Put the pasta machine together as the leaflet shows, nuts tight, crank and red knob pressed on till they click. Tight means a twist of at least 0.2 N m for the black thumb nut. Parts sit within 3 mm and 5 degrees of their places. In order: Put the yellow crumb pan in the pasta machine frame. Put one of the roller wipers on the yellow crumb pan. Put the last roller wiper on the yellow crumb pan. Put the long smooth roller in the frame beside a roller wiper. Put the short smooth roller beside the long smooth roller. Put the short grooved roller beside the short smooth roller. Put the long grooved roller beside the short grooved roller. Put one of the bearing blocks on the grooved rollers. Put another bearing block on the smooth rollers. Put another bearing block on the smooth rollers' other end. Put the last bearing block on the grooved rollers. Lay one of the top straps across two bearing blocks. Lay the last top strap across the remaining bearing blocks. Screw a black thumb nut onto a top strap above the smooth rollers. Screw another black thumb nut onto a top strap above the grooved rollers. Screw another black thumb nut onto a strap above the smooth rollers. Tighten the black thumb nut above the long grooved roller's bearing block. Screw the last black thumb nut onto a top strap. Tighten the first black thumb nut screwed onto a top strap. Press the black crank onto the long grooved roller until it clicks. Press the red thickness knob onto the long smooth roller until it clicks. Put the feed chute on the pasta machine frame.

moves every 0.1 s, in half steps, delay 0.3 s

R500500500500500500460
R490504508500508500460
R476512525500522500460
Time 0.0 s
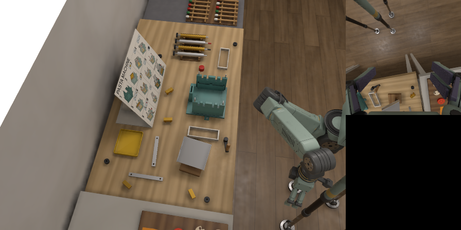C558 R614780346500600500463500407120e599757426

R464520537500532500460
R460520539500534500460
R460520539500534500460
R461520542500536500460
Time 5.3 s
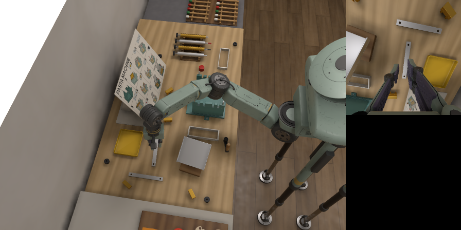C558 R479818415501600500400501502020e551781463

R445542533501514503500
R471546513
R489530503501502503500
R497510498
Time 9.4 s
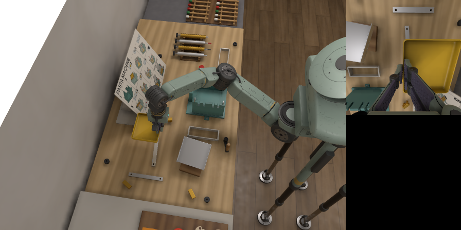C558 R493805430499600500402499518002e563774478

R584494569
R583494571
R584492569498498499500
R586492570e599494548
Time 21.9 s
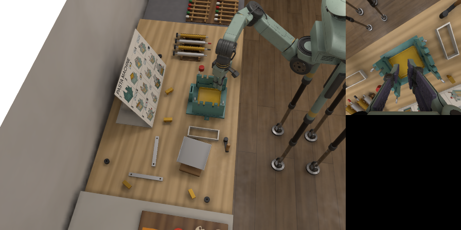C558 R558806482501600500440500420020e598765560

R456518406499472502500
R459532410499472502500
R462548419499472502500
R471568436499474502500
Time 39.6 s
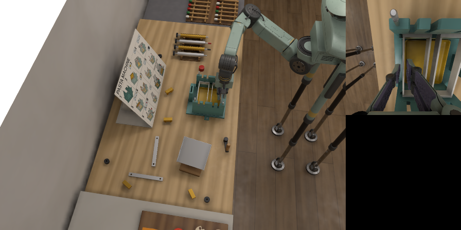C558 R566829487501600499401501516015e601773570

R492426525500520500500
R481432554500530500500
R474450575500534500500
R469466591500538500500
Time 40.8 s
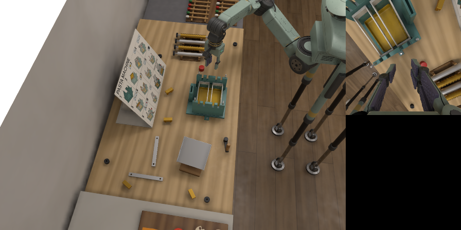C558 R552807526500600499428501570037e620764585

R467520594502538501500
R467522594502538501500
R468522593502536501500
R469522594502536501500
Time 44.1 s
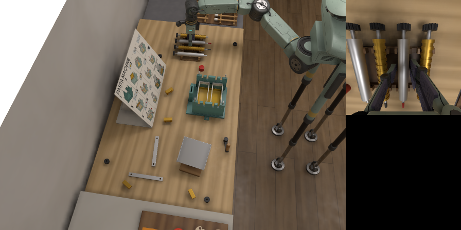C558 R529837593500600500513500599025e619782593

hold
hold
hold
hold
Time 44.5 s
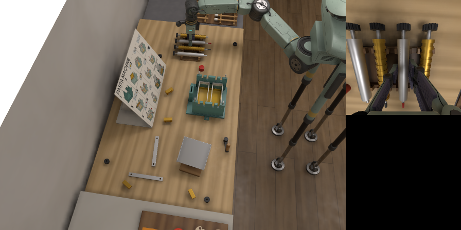C558 R529837593500600500513500599024e619782593

R500478500
R500456496500498500500
R502438473499488502500
R505436449500478500500
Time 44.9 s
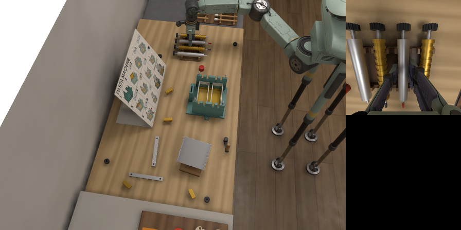C558 R529836593500600500513500599024e619781593

R507438427500470500500
R507446411500464500500
R507450406500462500500
R508450405500462500500
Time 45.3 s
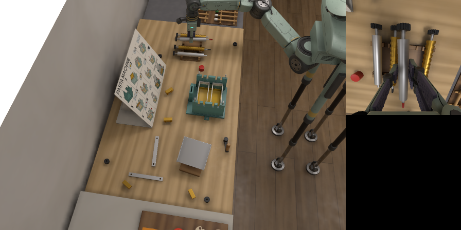C558 R530823583500600500498500600024e619775590

R508448405498462499500
R508450405498462499500
R509452407500464500500
R508450405500462500500
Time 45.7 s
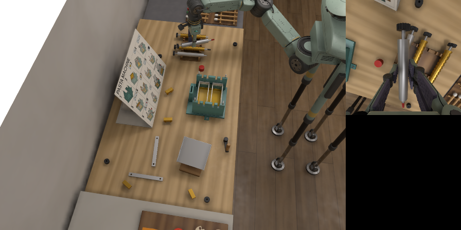C558 R532812563499600500470500595024e617769586

R509452407500462500500
R508458409498464499500
R508466409498464499500
R506472408500462500500
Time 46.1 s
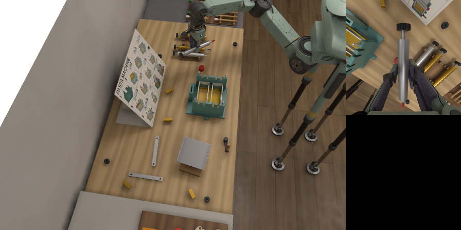C558 R533802543499600500444499583024e613764579

R508478405500462500500
R508486405500462500500
R506496408500464500500
R507502406500462500500
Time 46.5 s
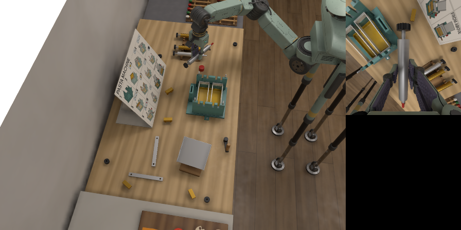C558 R535796522500600500423500564024e607762570

R508512405500462500500
R508526409500464500500
R508548425498466499500
R505566445498468499500
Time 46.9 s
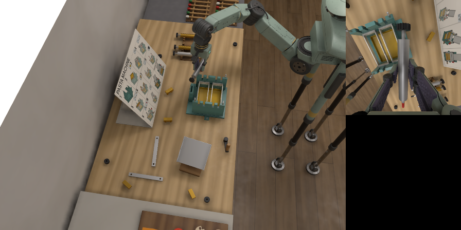C558 R537796502500600500409500540024e600762560

R502568469498476499500
R500556488499488502500
R501532498499496502500
R501510503500498500500
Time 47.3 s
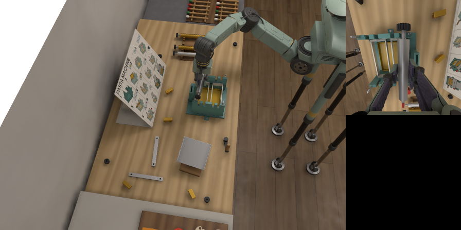C558 R538809490500600500402500519024e595768556

hold
hold
hold
hold
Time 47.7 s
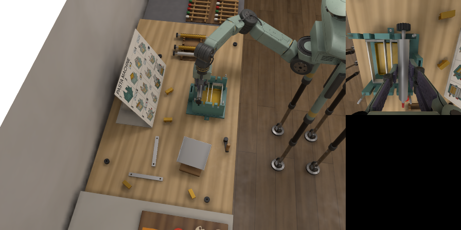C558 R538813489500600500401500516024e594771558

hold
R500500500
R500502500
R500508500
R500514500
R500520500
R500526500
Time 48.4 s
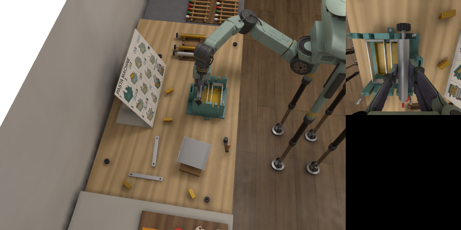C558 R538814489500600500401500516024e594771558

R500528500
R500526500
R500520500
R500514500
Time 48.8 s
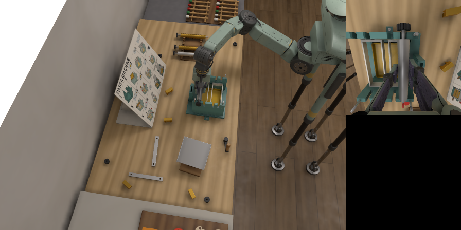C558 R538820489500600500401500516024e594774559

hold
hold
hold
R500500500500500500512
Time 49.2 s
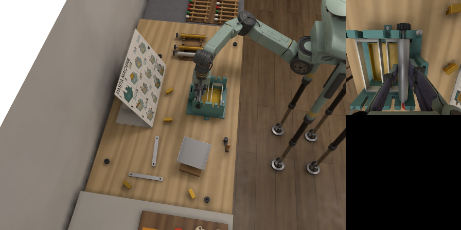C558 R538823489500600500401500516024e593775560

hold
hold
hold
hold
hold
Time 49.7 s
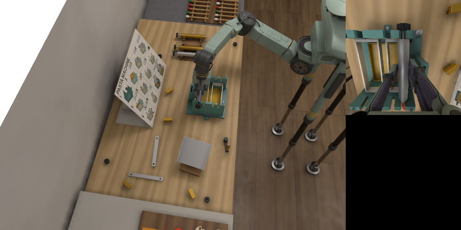C558 R538823490500600500401500516032e594775560

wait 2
R500478500500502500500
R501454503500506500500
R500430512500516500500
R496424526500528500500
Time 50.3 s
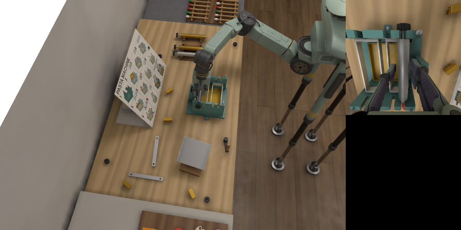C558 R538822490500600500401500517036e594774559

R490432555500540500500
R487450583500548500500
R484470600500554500500
R484486605500554500500
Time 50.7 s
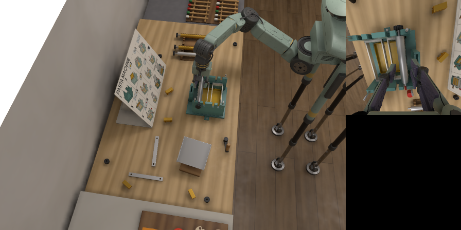C558 R537807495500600500406500535036e597767560

R485502603500554500500
R485512603501554498500
R483520602501552498500
R483526602502552501500
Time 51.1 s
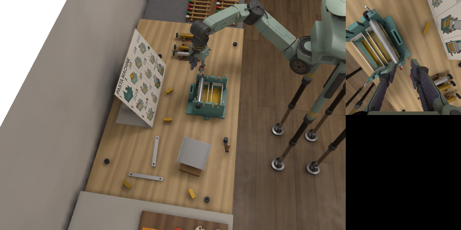C558 R534803518500600499428500570036e605765570

R485530598502550501500
R485534598500550500500
R486536597500550500500
R486536597500550500500
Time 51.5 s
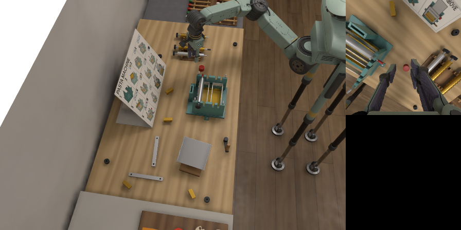C558 R530808540500600500461500592036e610766578

R487538592502548501500
R486544585502546501500
R490548555500530500500
R496548526500516500500
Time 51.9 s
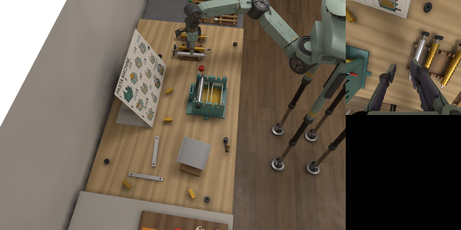C558 R527817561500600500497500600036e613770583

R499530506
hold
hold
hold
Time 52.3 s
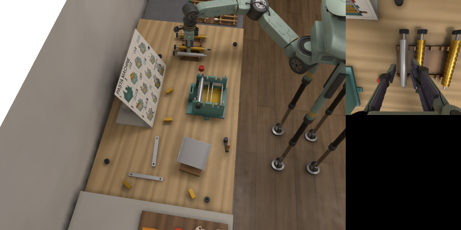C558 R526826568500600499513501599036e614774586

hold
R500516500
R500532500
R500540500
R500536500
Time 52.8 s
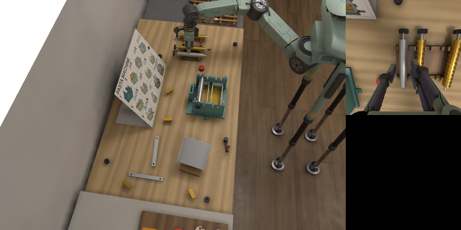C558 R526826568500600500513500599036e614775586

R500528500
R500520500
R500508500
R500502500
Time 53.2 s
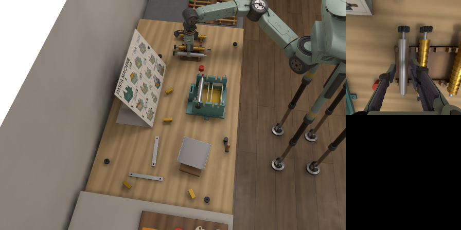C558 R526834568500600500513500599036e614778588

R500500500500500500464
hold
hold
hold
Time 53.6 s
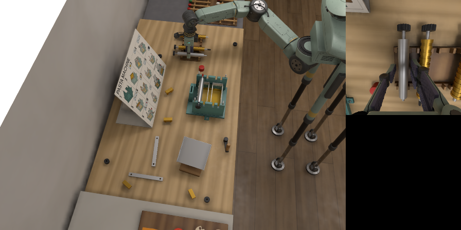C558 R526836568500600500513500599036e614779588

hold
hold
hold
hold
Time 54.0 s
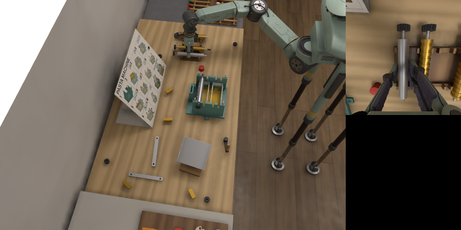C558 R526836568500600500513500599024e614779588

hold
hold
R498478499
R501456494501496503500
R507438474503484507500
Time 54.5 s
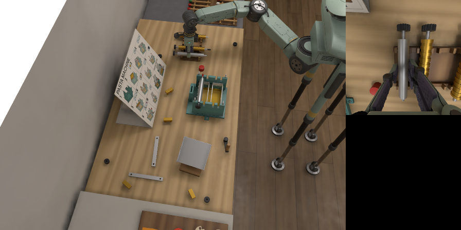C558 R526836568500600500513500599024e614779588

R514434450503472511500
R519438425505460515500e520474505
R524444414508452519500e515490509
R524448409509450517500e511492504
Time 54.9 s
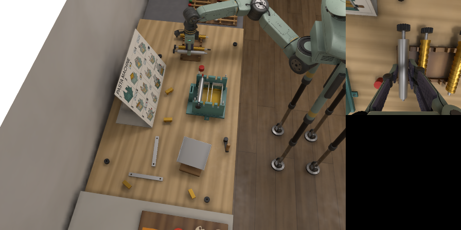C558 R527826565497600501505499600024e617773587

R523448407510450518500e500502500
R523450407513452517500e494498494
R524452405515450518500
R524454402516450516500e484490484
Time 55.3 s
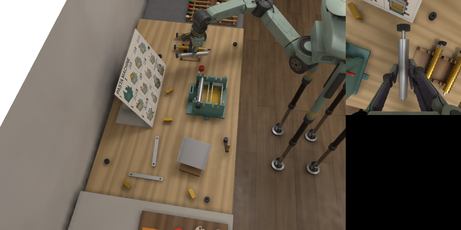C558 R532814546483598503471491595024e619771588

R526460399517448517500e471504478
R525474401522450518500e473494472
R527482397525450517500e472484465
R528492395527450516500e458502461
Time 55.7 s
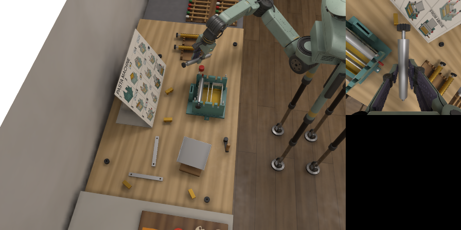C558 R537804525468594505440475576024e616770585

R526506399527452516500e454508456
R523524407527456516500
R522536417527460514500
R515544448518474509500
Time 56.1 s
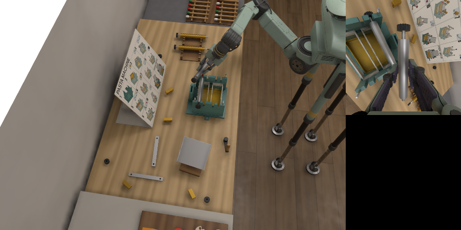C558 R543802503453588508422454542024e607769576

R506548478507488504500
R502530497
hold
R500498500500500500500
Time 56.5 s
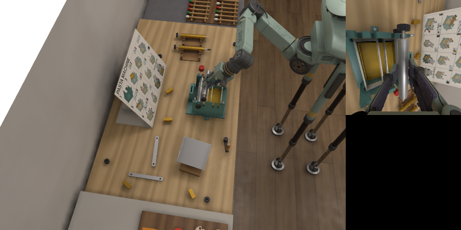C558 R546810488443581510420442514024e603768570

R500498500
hold
hold
hold
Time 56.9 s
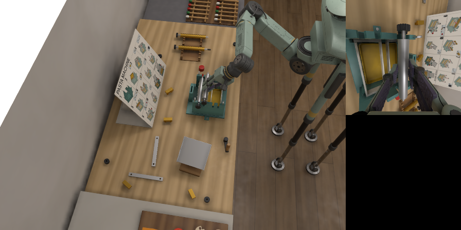C558 R546813488443581509420442514024e603769570

R500500500
R499504502
R500508500
R502514501
R500520500
R500526500
R501528498
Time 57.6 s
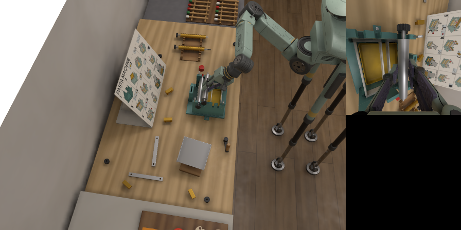C558 R546814488443581509420442514024e602769570

R502526501
R502520501
R500514500
hold
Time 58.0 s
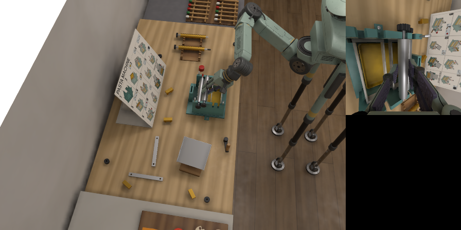C558 R546820488443581509420442514024e601772571

hold
hold
hold
hold
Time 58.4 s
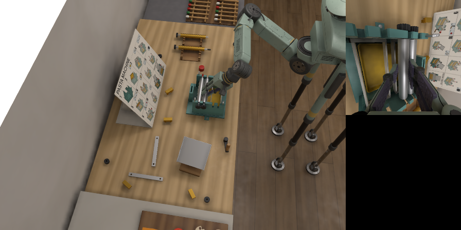C558 R546823488443581509420442514024e601773571

R500500500500500500512
hold
hold
hold
hold
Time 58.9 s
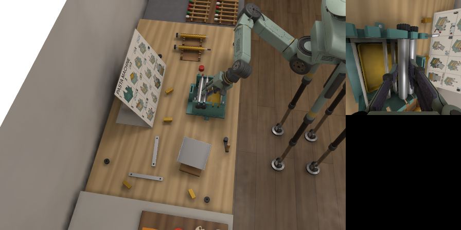C558 R546822488443581509420442514030e601773571

hold
hold
hold
hold
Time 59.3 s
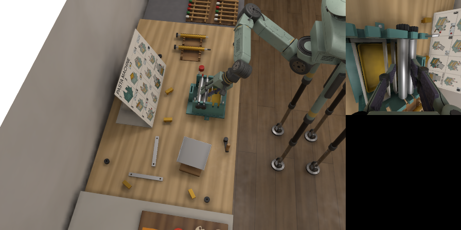C558 R546822488443581509420442514036e601773571

hold
hold
hold
hold
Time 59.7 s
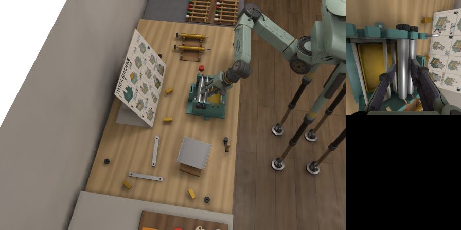C558 R546822488443581509420442514036e601773571

hold
R513482498
R526462499498504499500
R533446511493510496500
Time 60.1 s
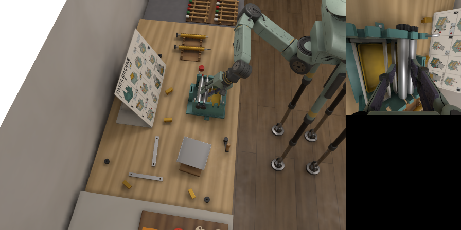C558 R546822488443581509420442514036e601773571

R531438530485518493500
R514446558482526491500e534502544
R497460580481528489500e536518552
R485474591481530489500
